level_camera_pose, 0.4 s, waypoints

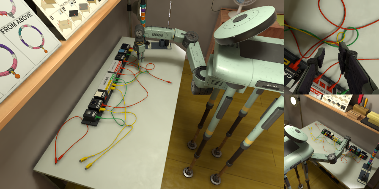R -23 870 1185, 0 100 1, 49 1 -87, 30. Base. Camera 984, 0 73 68, 100 1 0
R494718546500600501549501413030 B500500500

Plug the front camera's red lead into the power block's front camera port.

R515719533500600501597500475030
